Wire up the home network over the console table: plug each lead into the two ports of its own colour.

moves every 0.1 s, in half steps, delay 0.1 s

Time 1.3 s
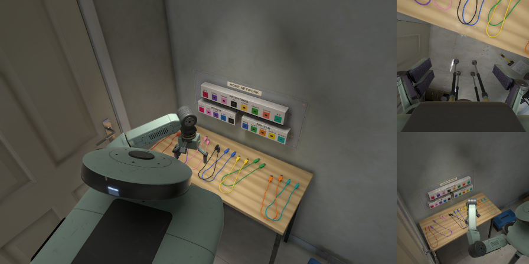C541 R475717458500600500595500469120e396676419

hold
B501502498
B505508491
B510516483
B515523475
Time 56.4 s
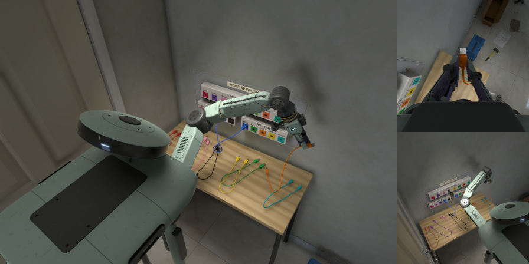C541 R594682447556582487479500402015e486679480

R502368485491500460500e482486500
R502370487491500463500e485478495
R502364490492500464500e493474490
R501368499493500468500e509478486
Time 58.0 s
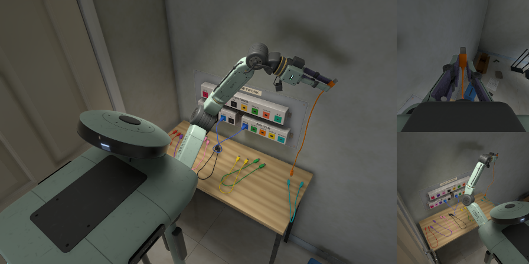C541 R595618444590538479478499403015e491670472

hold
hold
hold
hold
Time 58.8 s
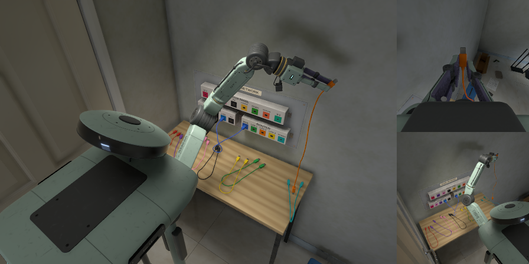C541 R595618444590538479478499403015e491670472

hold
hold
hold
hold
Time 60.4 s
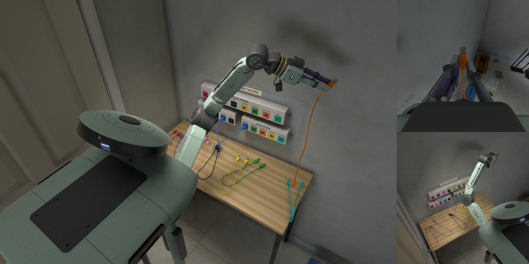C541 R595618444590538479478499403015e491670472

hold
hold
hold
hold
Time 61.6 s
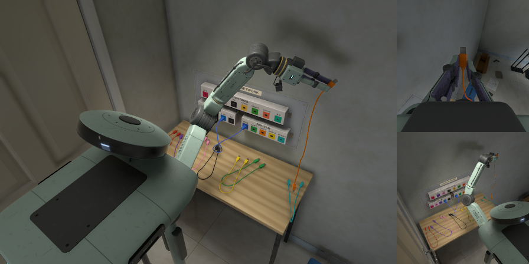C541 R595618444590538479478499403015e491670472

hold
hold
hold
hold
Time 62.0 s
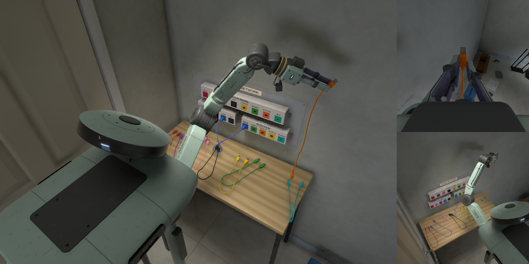C541 R595618444590538479478499403015e491670472

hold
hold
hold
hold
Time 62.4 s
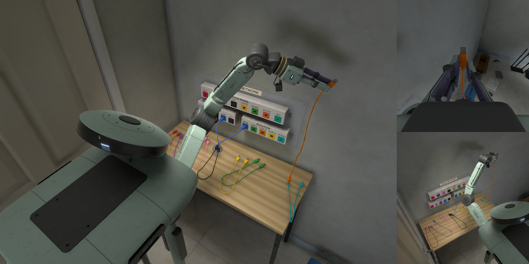C541 R595618444590538479478499403015e491670472

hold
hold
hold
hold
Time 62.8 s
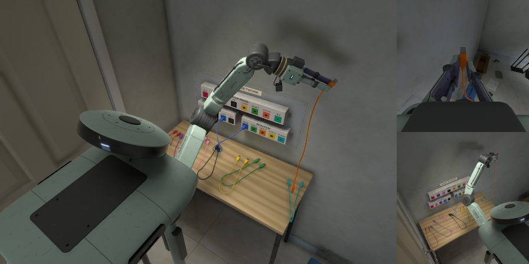C541 R595618444590538479478499403015e491670472

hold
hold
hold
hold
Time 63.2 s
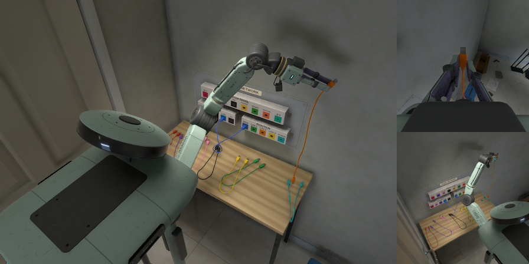C541 R595618444590538479478499403015e491670472

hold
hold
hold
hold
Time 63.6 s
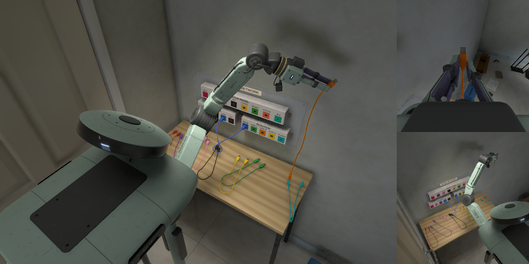C541 R595618444590538479478499403015e491670472

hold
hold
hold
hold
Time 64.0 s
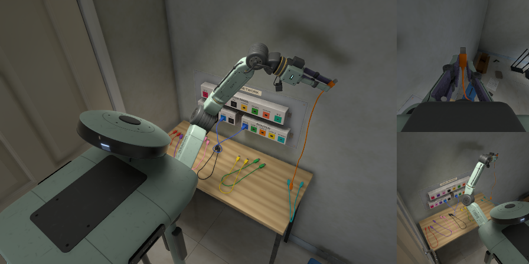C541 R595618444590538479478499403015e491670472

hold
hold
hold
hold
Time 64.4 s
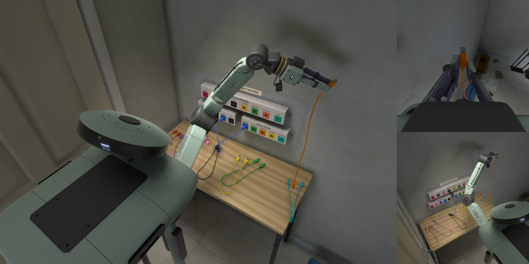C541 R595618444590538479478499403015e491670472

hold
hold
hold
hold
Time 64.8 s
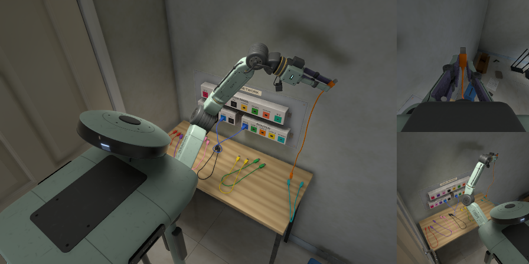C541 R595618444590538479478499403015e491670472

R494500500
R490500498501498499500
R483500496
R478500493500498500500
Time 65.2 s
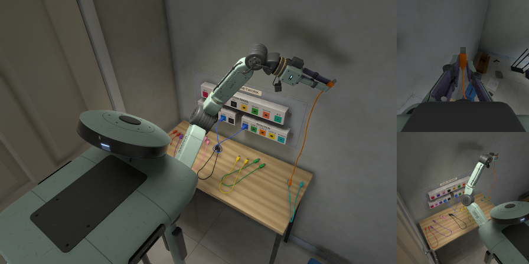C541 R594618443591537480479500402015e490670473

R472500493499496501500
R468500491
R466500493500496500500
R466500493
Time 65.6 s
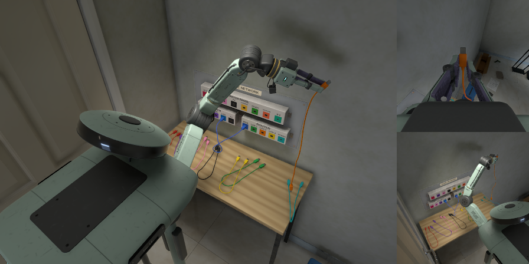C541 R587618442591537482481500402015e485670475

R468502491501496501500
R467508490
R467518490500496500500
R466530493
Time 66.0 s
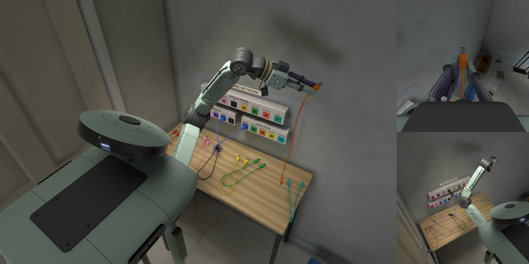C541 R580619440591538485484500401015e481672478

R466544493500496503500e469524522
R468556491500496506500e466526522
R469568495501496510500e471528521
R471578504501494516500e472528520
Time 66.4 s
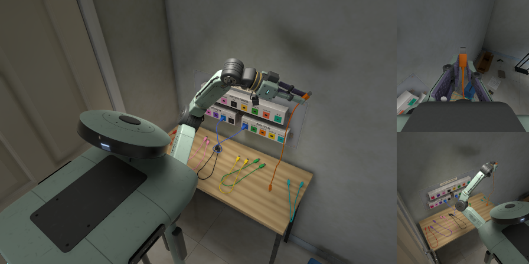C541 R573630438591539488487500401015e474678483

R475588514499488523500e470518514
R479594527498482528500e470508508
R481598541500472533500
R480598550498464534500
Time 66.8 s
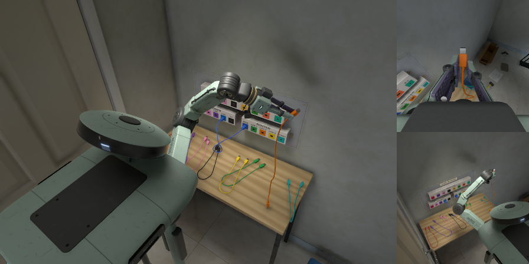C541 R567649442584554498498498400015e467681485

R479598554494458535500
R476594557490454533500e473484497
R471592558486450532500e473484497
R467588559483450529500e482490498
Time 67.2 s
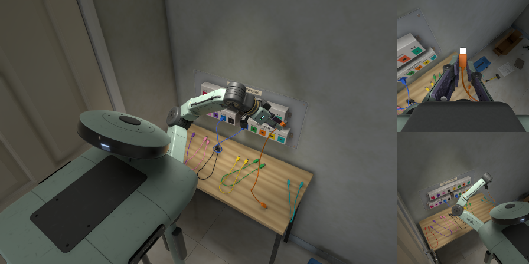C541 R563670454566573518531496405015e462678485

R466588560483448529500e486494499
R466588560484446527500e490496498
R465590563487448528500e493502501
R468592563487456525500e494512505
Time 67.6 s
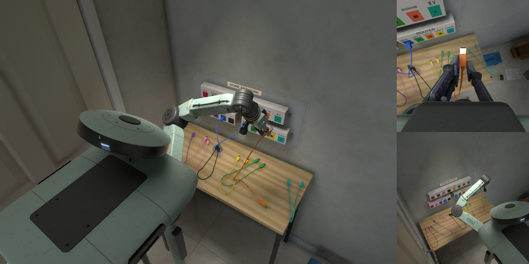C541 R555690467539587529566495425015e459678485

R471594564485468522500e489528512
R475600565483480520500e485542516
R484594563483492518500e481524509
R492584563484496515500e484518506
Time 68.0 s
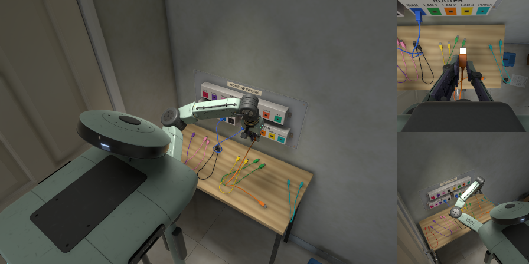C541 R549711481518595524581500441015e456684488

R507564561488498508500e502526509
R522550561493500504500e518528508
R535536560
R539524556500500500500
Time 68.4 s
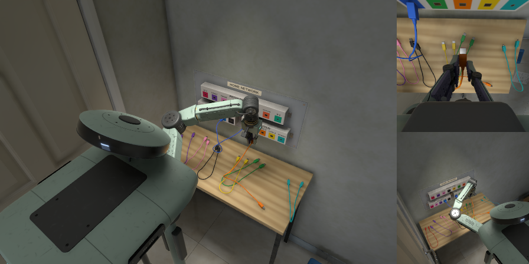C541 R552725495512598516581500442015e459690489

R538516552
R534514544
R525508531
R516504518
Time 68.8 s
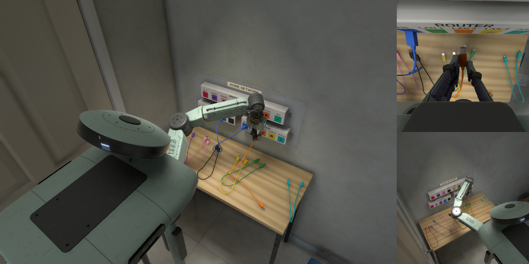C541 R559729505511598516582500442015e466692489

R508502509
R503500503
hold
hold
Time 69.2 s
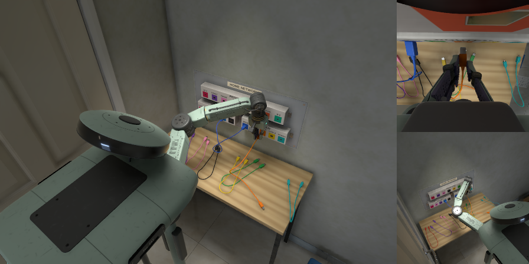C541 R561729507512598517581500442015e466693489

hold
R505498506e506492497
R509498510
R512498513500502500500
R509500513
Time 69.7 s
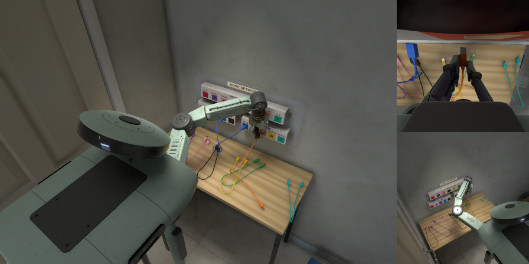C541 R562729508512598516581500442015e467692489

R505500509
hold
hold
R505498506
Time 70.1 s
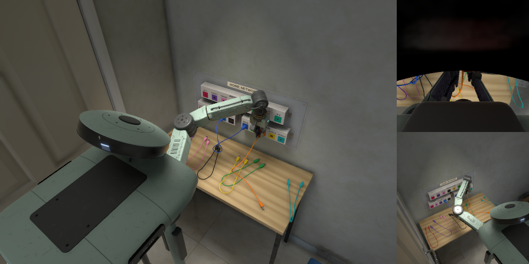C541 R563729510512598516581500441015e469692489

R508498512501500499500
R509500513
R509500513504498496500
R511500515
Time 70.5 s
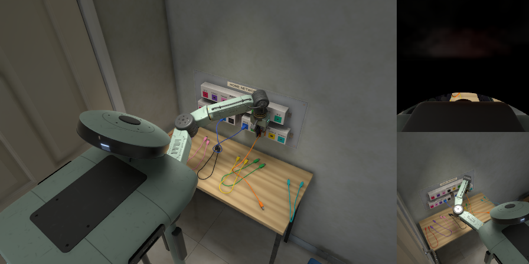C541 R564729511511598516581500441015e471692489

R509500516504500496500
hold
hold
hold
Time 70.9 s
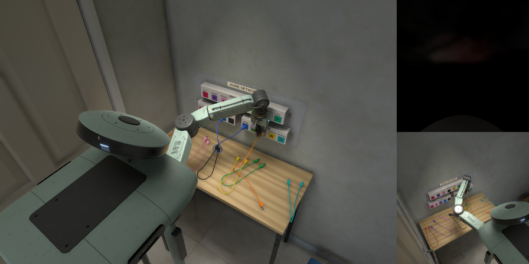C541 R564729512512598517581500442015e471692489

R504500507501500499500
R500502500500500500512
hold
R500502500
hold
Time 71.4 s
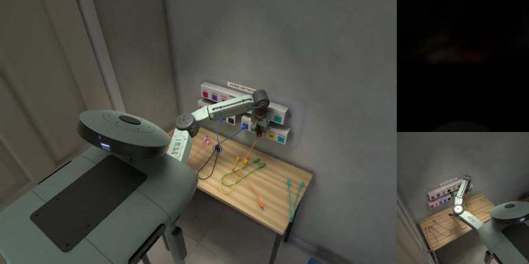C541 R564729512512598516581500442023e471692489

R497500500
R497494497
R495486491
R489474485
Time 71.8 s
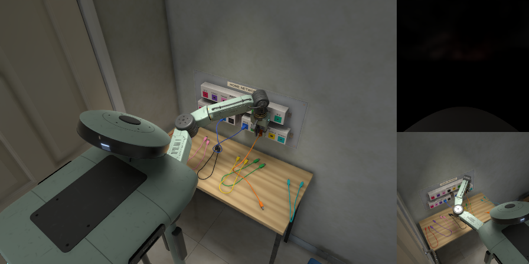C541 R564728511512598517581500442027e470692489

R486464478e486478496
R482460468e485472495
R477460456e480474496
R473470440499502501500e475482499
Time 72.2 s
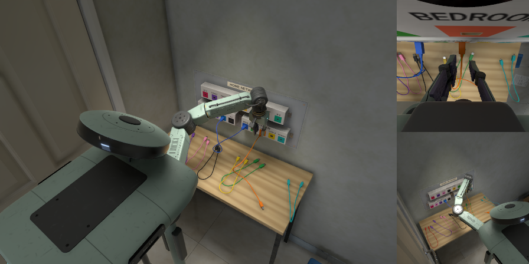C541 R560720504512598517581500442027e466687488

R474484429500508503500e476490500
R478500418501522504500e480498502
R482514411501538507500e489506502
R492526413504556510500e500512503
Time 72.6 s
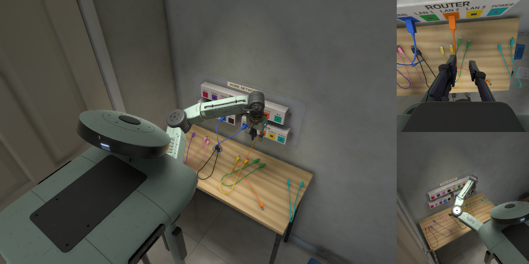C541 R555719487512598516571503429027e462686488

R497532416505570512500e511516503
R502534418506578513500e520518504
R503534419506580513500e524518503
R503536417506584513500e520496495
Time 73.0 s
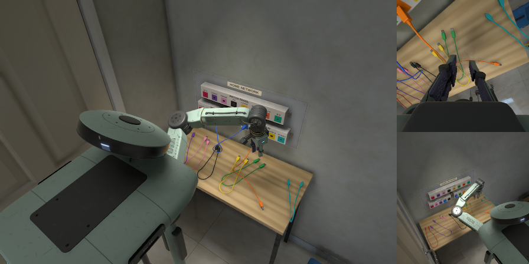C541 R555726469512598515522512403027e465689489

R503534419504582513500e520488493
R501532421501580513500e530508497
R503536419498582513500e535522500
R503538425494580511500
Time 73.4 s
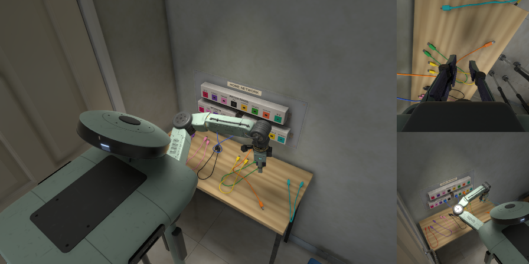C541 R555733452510599510461513409027e471690488

R502540431488578511500
R500548446485576508500
R499558460484576506500e518564505
R500560479486568502500e507560505
